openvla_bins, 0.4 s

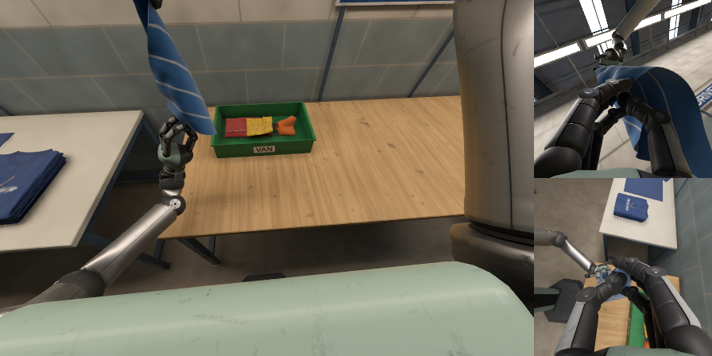R -202 -310 286, -72 44 54, -27 -89 37, 0, tips 0 -1 143, 23 -5 144, 0 12 150, -23 -5 144. L -221 -141 459, 43 -67 -61, 79 -5 61, 0, tips 0 4 145, 23 3 144, 0 -12 149, -23 5 144. Base. Head -5 55. Camera 657, 0 -57 -82

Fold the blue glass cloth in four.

128 128 128 128 128 128 0 128 128 128 128 128 128 128 128 128 128 128 128 128 128 128 128 128 128 0 128 128 128 128 128 128 128 128 128 128 128 128 128 128 128 128 128
